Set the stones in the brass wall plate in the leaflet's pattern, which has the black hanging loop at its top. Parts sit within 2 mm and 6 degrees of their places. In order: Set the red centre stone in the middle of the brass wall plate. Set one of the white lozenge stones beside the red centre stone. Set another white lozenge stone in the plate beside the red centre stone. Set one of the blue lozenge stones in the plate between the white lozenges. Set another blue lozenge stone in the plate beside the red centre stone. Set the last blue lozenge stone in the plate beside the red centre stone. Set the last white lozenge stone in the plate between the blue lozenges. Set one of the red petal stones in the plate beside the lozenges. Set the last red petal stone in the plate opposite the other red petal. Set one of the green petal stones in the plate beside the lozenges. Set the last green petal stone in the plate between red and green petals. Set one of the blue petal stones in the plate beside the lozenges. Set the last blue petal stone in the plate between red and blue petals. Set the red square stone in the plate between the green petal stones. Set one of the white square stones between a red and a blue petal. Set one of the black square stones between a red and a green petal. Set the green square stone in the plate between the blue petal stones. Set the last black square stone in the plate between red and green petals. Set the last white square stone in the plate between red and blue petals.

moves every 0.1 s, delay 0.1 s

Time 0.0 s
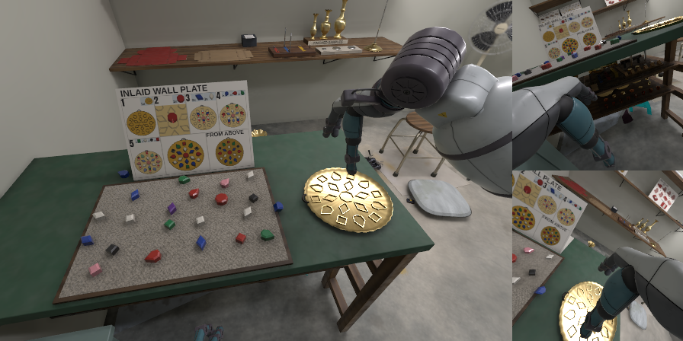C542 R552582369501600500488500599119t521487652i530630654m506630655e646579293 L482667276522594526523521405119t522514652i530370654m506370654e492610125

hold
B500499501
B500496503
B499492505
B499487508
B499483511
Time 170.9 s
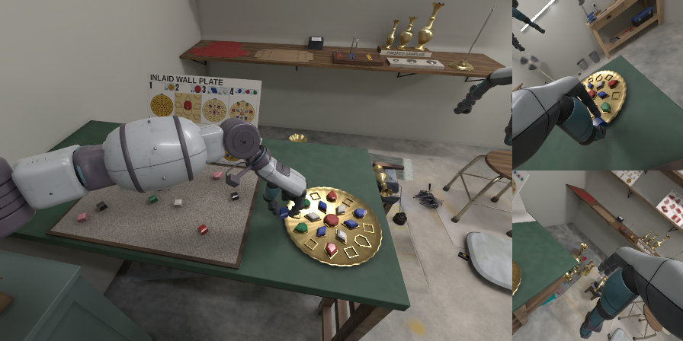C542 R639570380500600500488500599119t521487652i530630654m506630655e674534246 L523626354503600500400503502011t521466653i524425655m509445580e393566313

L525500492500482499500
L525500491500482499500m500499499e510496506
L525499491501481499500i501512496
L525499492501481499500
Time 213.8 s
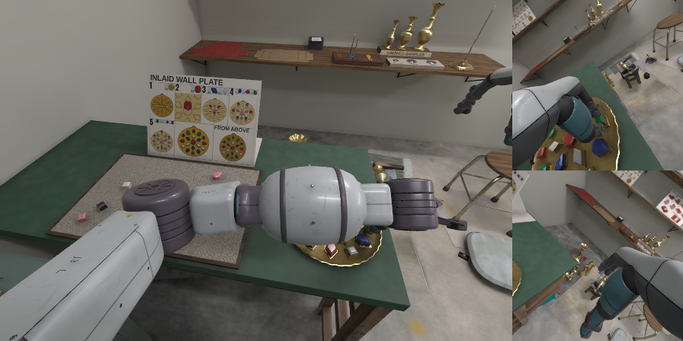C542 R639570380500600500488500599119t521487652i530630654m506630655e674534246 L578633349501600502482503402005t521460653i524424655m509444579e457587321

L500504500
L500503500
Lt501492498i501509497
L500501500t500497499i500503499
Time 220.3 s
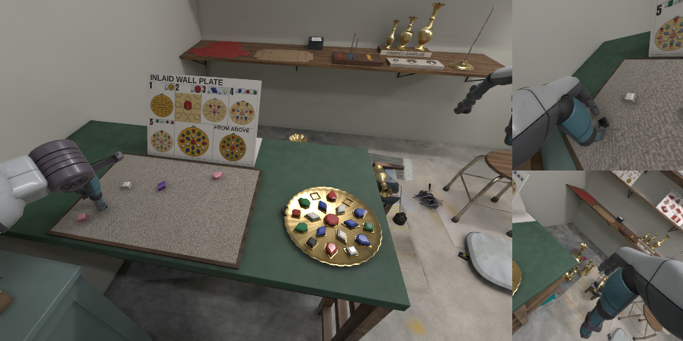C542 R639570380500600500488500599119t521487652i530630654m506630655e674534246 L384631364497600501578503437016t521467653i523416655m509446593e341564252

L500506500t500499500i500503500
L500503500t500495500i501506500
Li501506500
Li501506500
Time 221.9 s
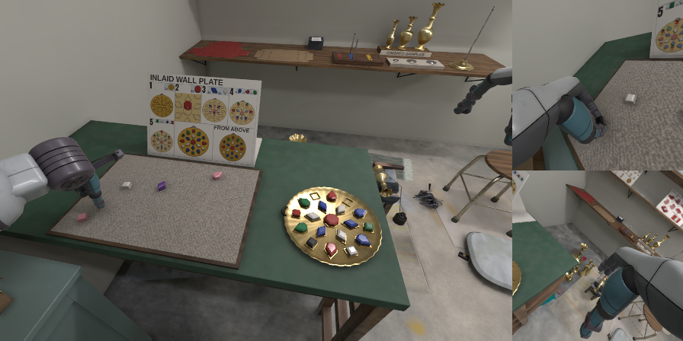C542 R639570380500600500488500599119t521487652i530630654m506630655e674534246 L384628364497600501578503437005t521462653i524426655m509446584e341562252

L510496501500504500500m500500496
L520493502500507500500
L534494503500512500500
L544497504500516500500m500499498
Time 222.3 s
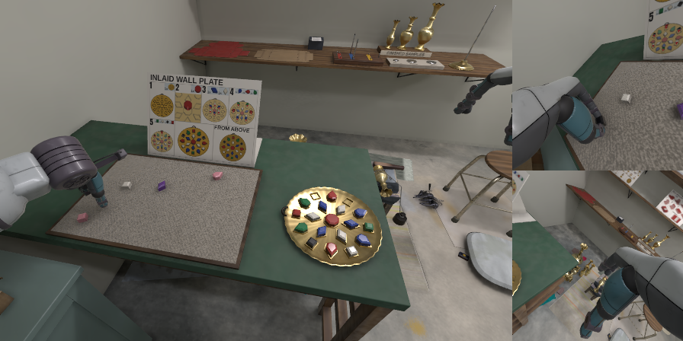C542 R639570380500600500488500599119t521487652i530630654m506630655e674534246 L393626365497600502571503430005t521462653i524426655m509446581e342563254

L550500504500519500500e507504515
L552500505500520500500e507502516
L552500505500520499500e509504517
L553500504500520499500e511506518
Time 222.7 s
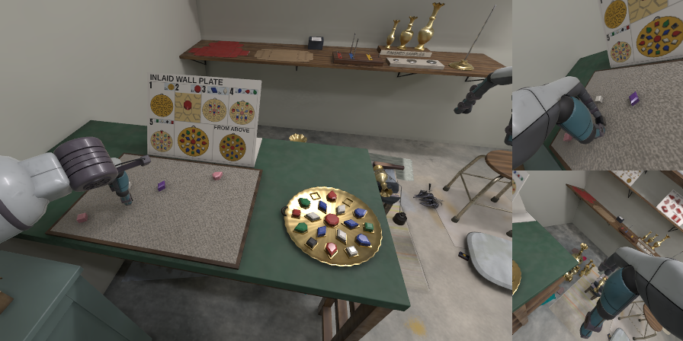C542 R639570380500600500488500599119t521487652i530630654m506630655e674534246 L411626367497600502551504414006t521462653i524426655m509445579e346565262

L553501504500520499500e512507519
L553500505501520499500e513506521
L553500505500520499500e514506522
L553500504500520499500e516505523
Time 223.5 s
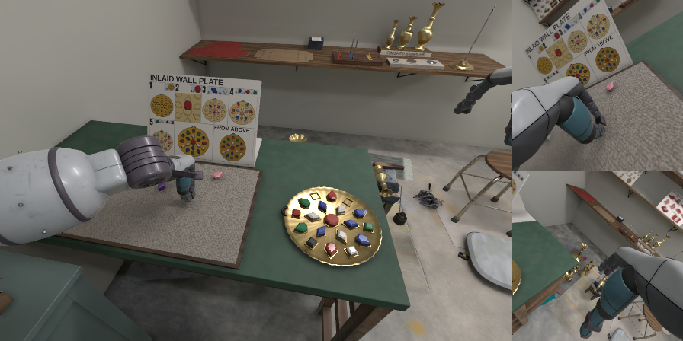C542 R639570380500600500488500599119t521487652i530630654m506630655e674534246 L457626371500600503495503400006t521462653i524426655m509445579e359569282

L553500505500519499500e522503525
L553501504500519499500e524503526
L552500505500520499500e525501526
L552500505500520499500e527501526
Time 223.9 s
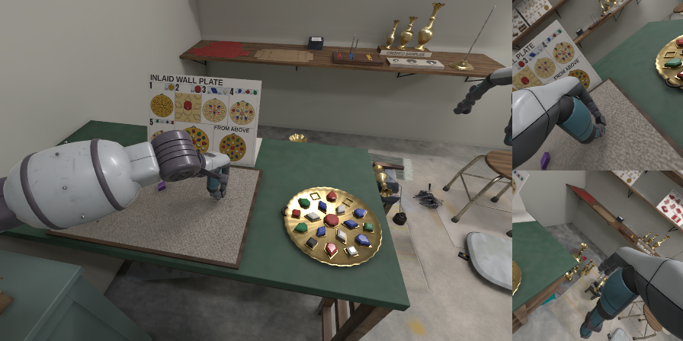C542 R639570380500600500488500599119t521487652i530630654m506630655e674535246 L479626374501600503467503406006t521462653i524426655m509445579e370570294

L553499505501520499500e529500526
L553500505500520499500e531499526
L552500505500520499500e533498526
L552500505500520499500e536498526
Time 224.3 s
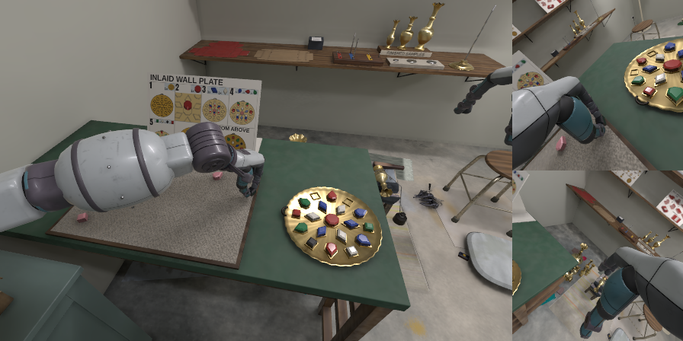C542 R639570380501600500488500599119t521487652i530630654m506630655e674535246 L502626376502600502440503420006t521462653i524426655m509445579e383570305

L553500505500519500500e538498525
L553500505500519500500e541498524
L553500505500520499500e542498523
L552501505500519499500e543499521
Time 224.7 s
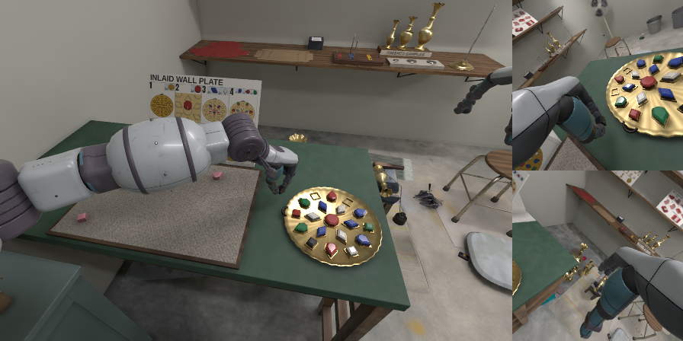C542 R639570380501600500488500599119t521487652i530630654m506630655e674535246 L527626378502600501417502444006t521462653i524426655m509445579e400568316

L546505505500517499500e541502516
L539509504500514499500
L528511502500511499500
L518510501500507500500
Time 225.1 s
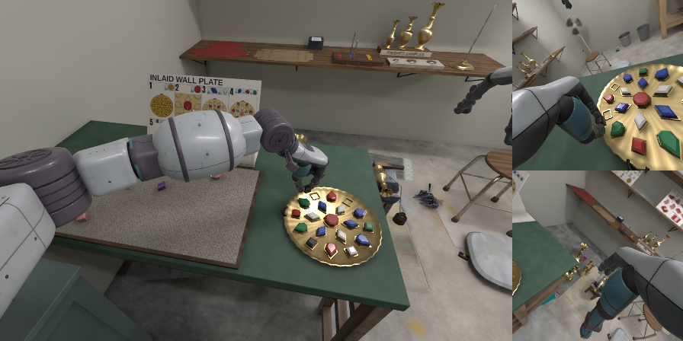C542 R639570380500600500488500599119t521487652i530630654m506630655e674535246 L543629380503600500408503461006t521462653i524426655m509445579e416570322

L509505502501504500500t503488497m500499499
L504503500
L501501500500500499500
hold
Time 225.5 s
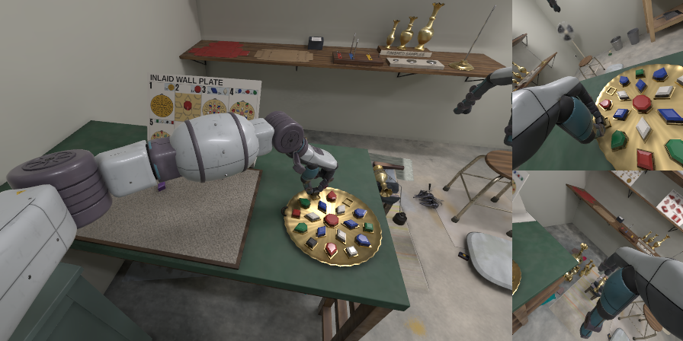C542 R639570380500600500488500599119t521487652i530630654m506630655e674534246 L547631381503600501406503466006t522462653i524426655m509444578e419572322

hold
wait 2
L501501500499500501500
L502502499497501501500
L502504499
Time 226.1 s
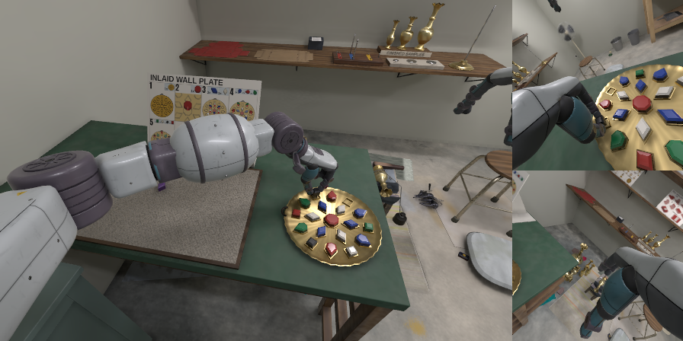C542 R639570380500600500488500599119t521487652i530630654m506630655e674534246 L547632381503600499406502466006t522462653i524426655m509444578e421572323

L501505500
L500505500
L500504500
L500503500
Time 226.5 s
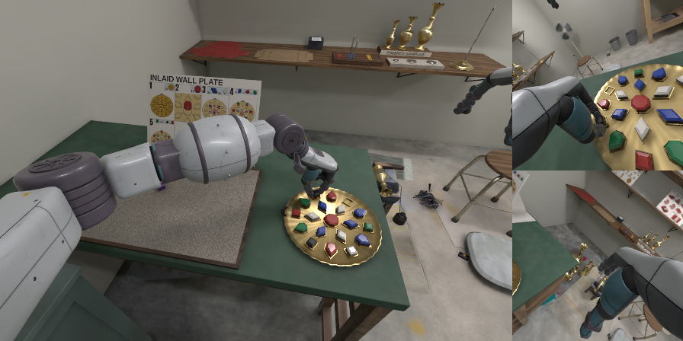C542 R639570380500600500488500599119t521487652i530630654m506630655e674534246 L548634380503600498406502467006t522462653i524426655m509444578e421573322

Lt501491498i501508498
L500501501t500497499i500503499
Lt500501500i500499500
L500501500
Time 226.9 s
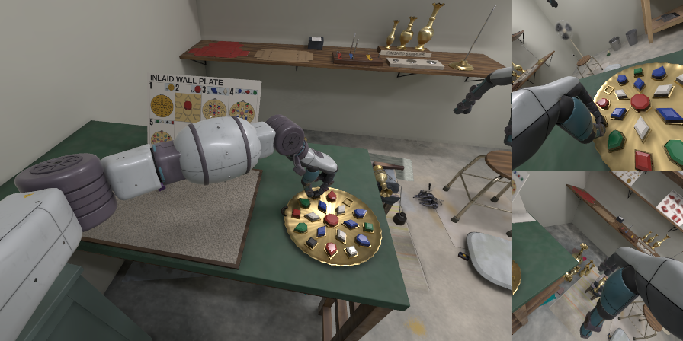C542 R639570380500600500488500599119t521487652i530630654m506630655e674534246 L548634380503600498406502467008t522462653i524425655m509444578e421573322

Lt500501500i500499500
Lt500501500
Lt500503500i499498500
Li500497500
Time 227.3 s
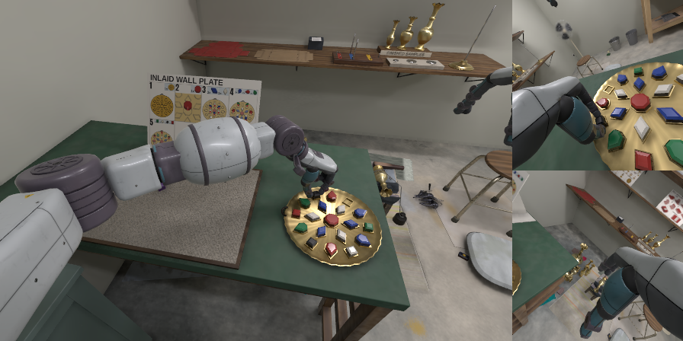C542 R639570380500600500488500599119t521487652i530630654m506630655e674534246 L548635380503600498406502467010t521464653i524423655m509444578e421573322

Li500498500
Lt501500500i500497500m500501506
Lt500499500m500501505
L500499500t500498500m500501510
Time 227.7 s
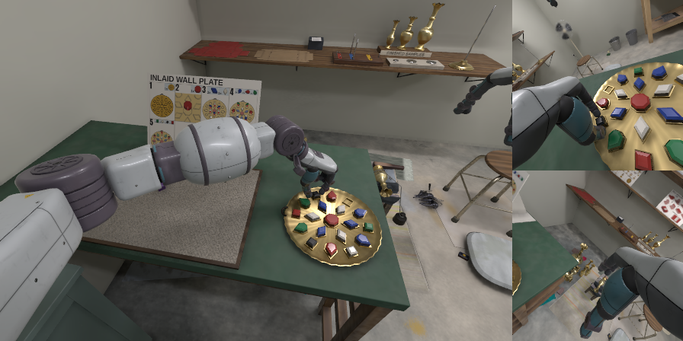C542 R639570380500600500488500599119t521487652i530630654m506630655e674534246 L548634380503600498406502467013t522466653i523421655m509445581e421573322

L500497500m500500504
L500494500
L500490500m500500503
L499487500
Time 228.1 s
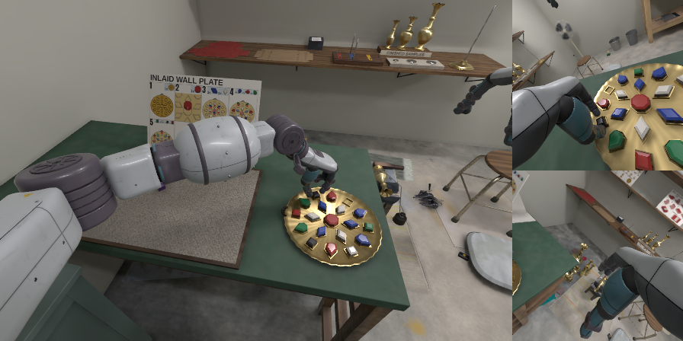C542 R639570380500600500488500599119t521487652i530630654m506630655e674534246 L548633380503600498406502467012t522464653i523419655m509445587e421572323

L490484500e490489501
L479482500500501501500t500501500i500499499m499500503e482487499
L466481502501502501500t499503500i499497499e472487495
L456483503502503501500m500500502e464490490
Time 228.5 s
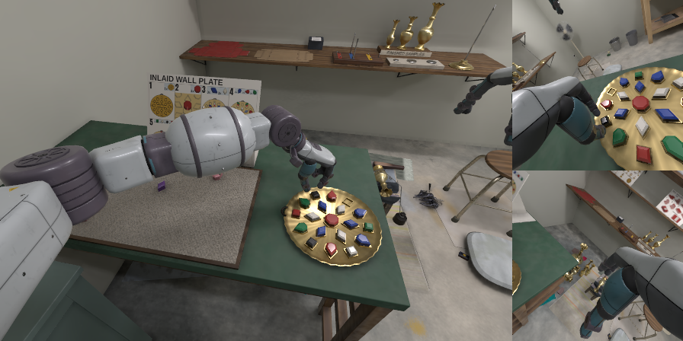C542 R639570380500600500488500599119t521487652i530630654m506630655e674534246 L541626380502600498405501468012t522464653i523419655m509445591e413567322

L449491503502503501500t500503500m500500501e460495486
L446497502502503501500m500500501e459499483
L445500503502504501500e460500481
L446500503502504501500e462499480
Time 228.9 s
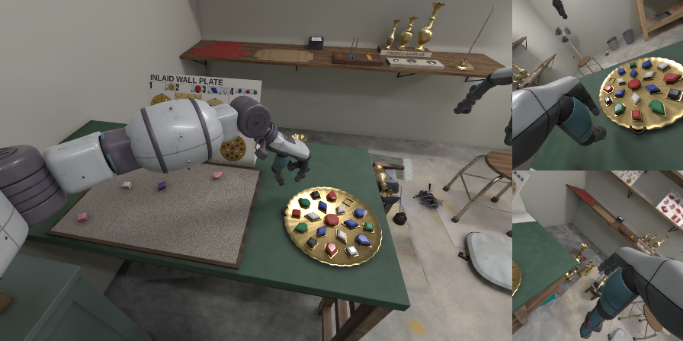C542 R639570380500600500488500599119t521487652i530630654m506630655e674534246 L517622382501600503404502473016t521468653i523417654m508445593e396566315

L446501503502503501500e464499479
L446501503502503501500e465499478
L446500503502503500500e467498478
L446500503502503500500e468498477
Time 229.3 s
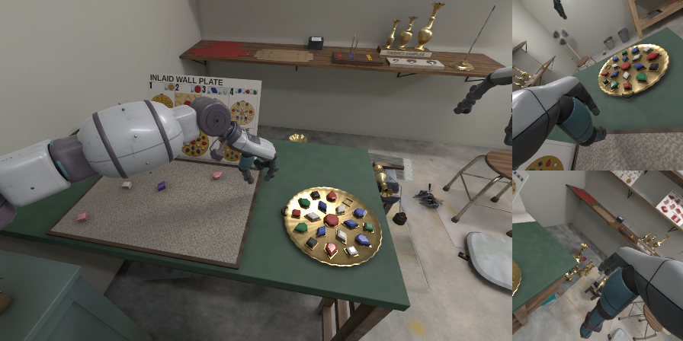C542 R639570380500600500488500599119t521487652i530630654m506630655e674534246 L494622383501600507403503478016t521468653i523417654m508445593e381566305

L446500503502503501500e471499477
L446501502502503501500e473499477
L446501503502503501500e474498477
L446501503502503501500e476498477
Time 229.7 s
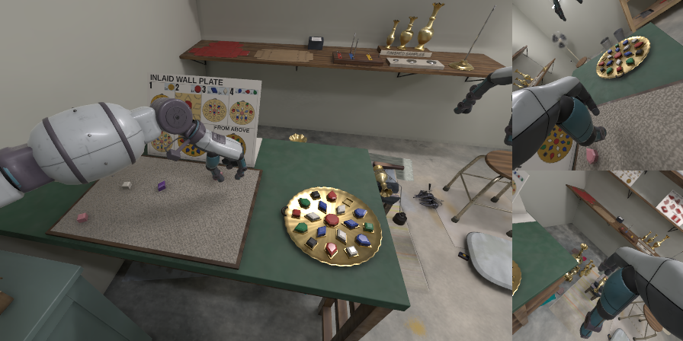C542 R639570380500600500488500599119t521487652i530630654m506630655e674534246 L471622384501599511402503482016t521468653i523417654m508445593e369565294

L446500503503503501500e478498477
L446499503503503501500e479498477
L446501502502504501500e481498479
L446501502502504501500e483499480
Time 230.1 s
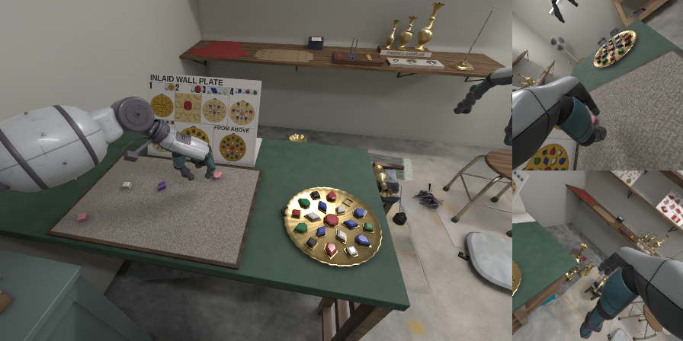C542 R639570380500600500488500599119t521487652i530630654m506630655e674534246 L451622385501599515401503487016t521468653i523417654m508445593e360565285

L446500503502503500500e484498480
L446500503502503500500e486497481
L446500503502503501500e488498483
L446500503503503501500e489498484
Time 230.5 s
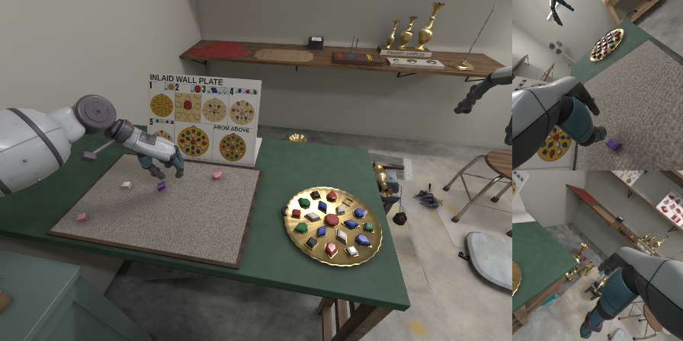C542 R639570380500600500488500599119t521487652i530630654m506630655e674534246 L428622386502598519400504492016t521468653i523417654m508445593e353564276

L446504502502503501500e491499487
L447504503502503501500e492498487
L453509503502502500500e495501491
L460512502502502500500e497503493
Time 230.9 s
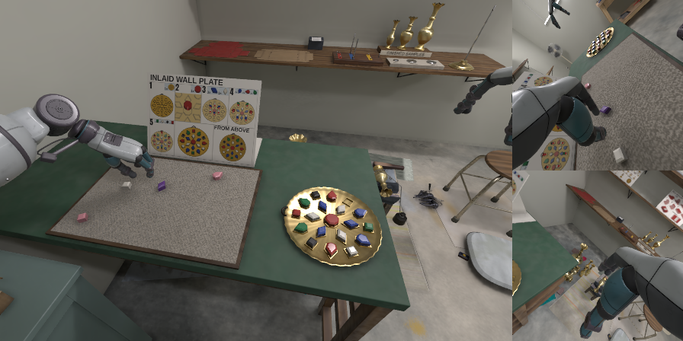C542 R639570380500600500488500599119t521487652i530630654m506630655e674534246 L406623387503597522400504497016t521468653i523417654m508445593e350564271

L471512501
L481510501501501501500
L490506501
L496503501
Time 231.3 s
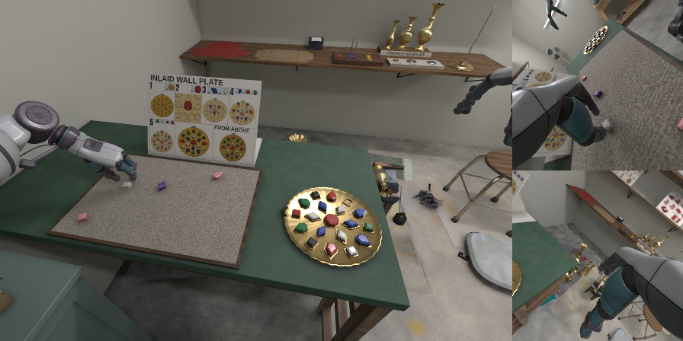C542 R639570380500600500488500599119t521487652i530630654m506630655e674534246 L394628387503597524400504499017t521468653i523417654m508445593e350566269

hold
L500500500
hold
hold
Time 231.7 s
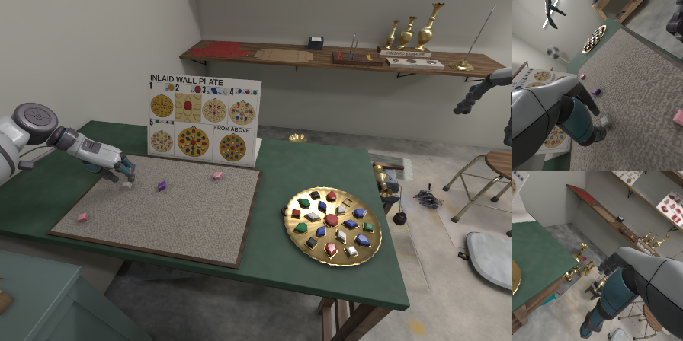C542 R639570380500600500488500599119t521487652i530630654m506630655e674534246 L394628387503597524400503499017t521468653i523417654m508445593e350566270

hold
L501503499500499500500
L502506499501498500500
L502510499501498500500
L501511500500498500500
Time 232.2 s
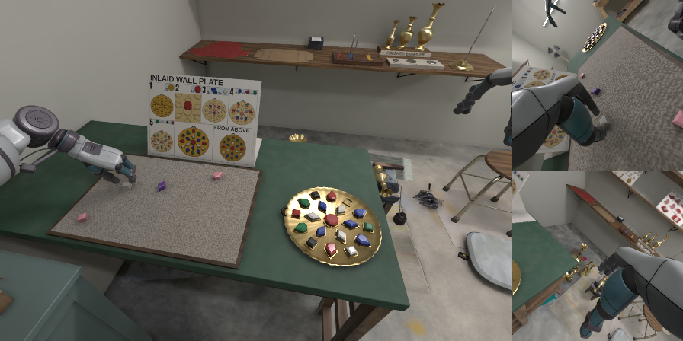C542 R639570380500600500488500599119t521487652i530630654m506630655e674534246 L394631387502597525400503497017t521468653i523417654m508445593e349566268

L501510500
L501507500t500498500
L500504500t500495500i500503500
hold
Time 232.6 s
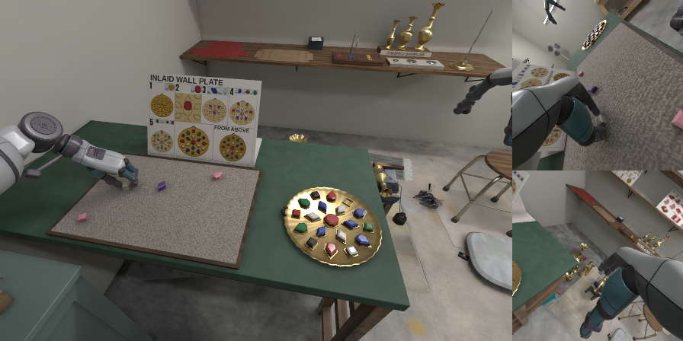C542 R639570380500600500488500599119t521487652i530630654m506630655e674534246 L394634387502597525400503496015t521466653i523417654m508445593e350568268

Lt500495500i500503500
Lt500496500i500504500
Lt500496500
Lt500496500i500504500
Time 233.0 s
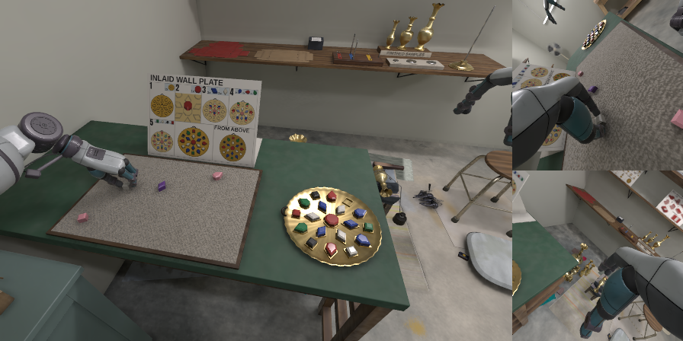C542 R639570380500600500488500599119t521487652i530630654m506630655e674534246 L394634387502597525400503496009t521462653i523421655m508445593e350568269

L500498500t500495500i500504500
L500494500t500495500i500501500
L500488500t501496499i501503499m500500499
L500485500t501493498i501507498m500501496
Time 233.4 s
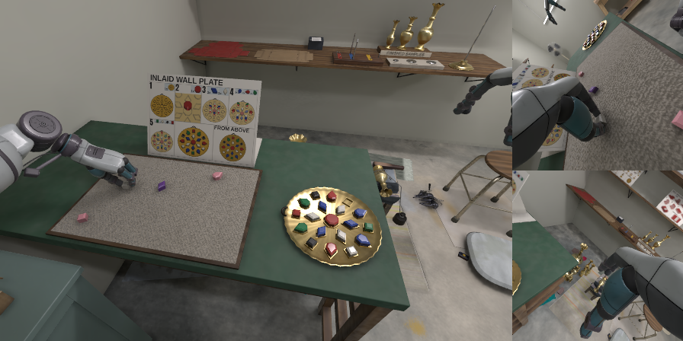C542 R639570380500600500488500599119t521487652i530630654m506630655e674534246 L394631387502597525400503496006t521460654i523422655m508445593e349567268

L500489500t501496498i501506498e498494500
Lt501495499i501506499m500500496e498495500
Lm500500496
Lt501494499m500500496
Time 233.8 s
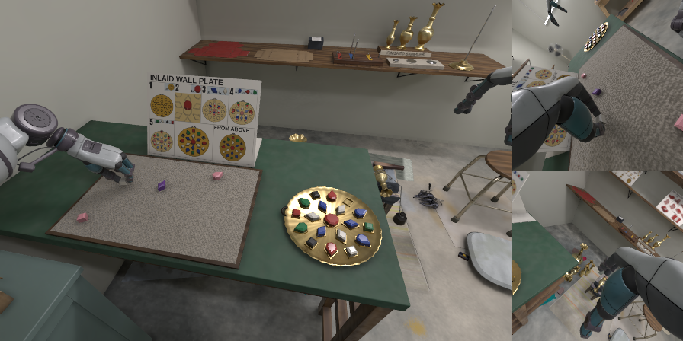C542 R639570380500600500488500599119t521487652i530630654m506630655e674534246 L394628387502597525400503496005t521460654i524423655m508446587e349565268

L501499500
L510496499500501500500m500500496
L521492498500503500500
L535494497500505500500
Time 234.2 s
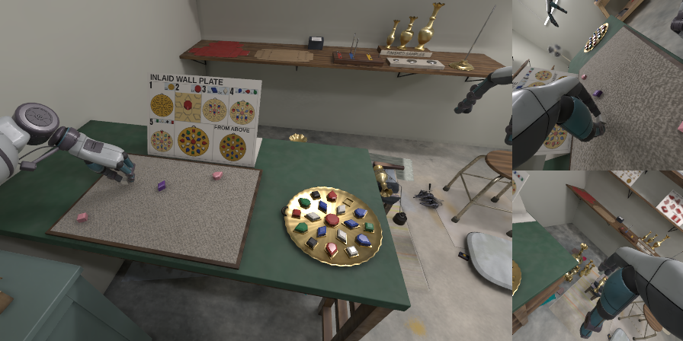C542 R639570380500600500488500599119t521487652i530630654m506630655e674534246 L400626386503597525400503498005t521460654i524423655m509446583e349565269

L545498497500506500500e507501511
L551501496500506500500e509502514
L552499496500506500500e511503515
L554500495500507500500m500499499e513505517
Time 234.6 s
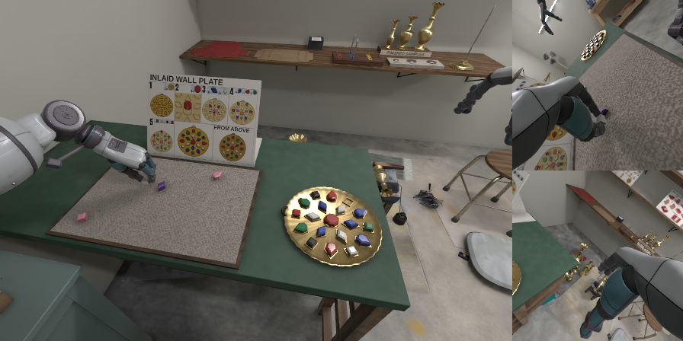C542 R639570380500600500488500599119t521487652i530630654m506630655e674534246 L419626385504597524400503506005t521460654i524423655m509446583e353566274

L554500496500507500500e514505519
L554500496500507500500e515505520
L554499496500507499500e517505521
L554499495499507499500e519505521
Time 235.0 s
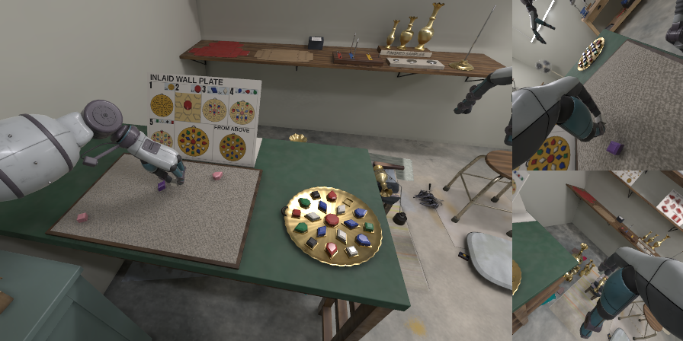C542 R639570380500600500488500599119t521487652i530630654m506630655e674534246 L445626383507597524402503518006t521460654i524423655m509445582e359568283

L555501495499507499500e521505522
L554500495500507500500e522505523
L554500496500507500500e524505523
L554500496500506500500e526505524
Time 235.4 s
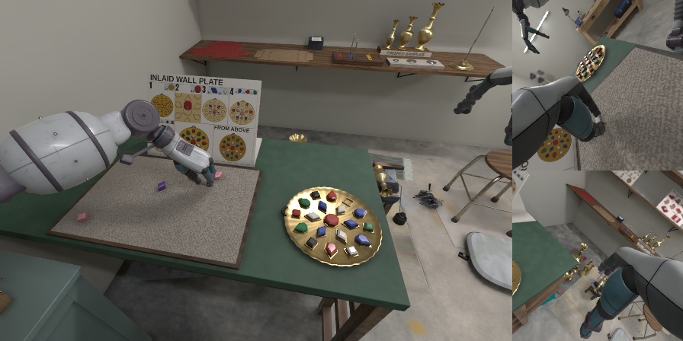C542 R639570380500600500488500599119t521487652i530630654m506630655e674534246 L465626382509597522404503526006t521460654i524423655m509445582e369570293

L554499496500506499500e527504524
L554500494500507499500e529504524
L554500495500507500500e532504524
L554500496500507500500e534503523
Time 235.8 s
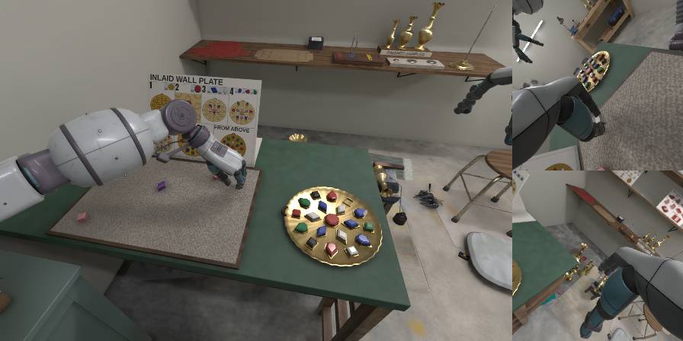C542 R639570380500600500488500599119t521487652i530630654m506630655e674534246 L491626380511597521407503537006t521460654i524423655m509445582e381571303

L554500495500507500500e535504523
L554499496500507500500e537503522
L554500495500507500500e538503521
L554499496500506499500e540501520
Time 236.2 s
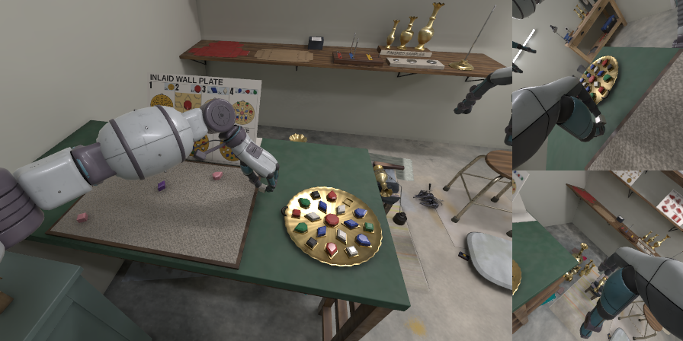C542 R639570380500600500488500599119t521487652i530630654m506630655e674534246 L511626378513597519411503545006t521460654i524423655m509445582e397572313

L554501495500506499500e542502518
L554500495500507500500e544501517
L554500495500507500500t501493498i500507498e546501516
L554500495500506500500t501495498i500505498e547501514
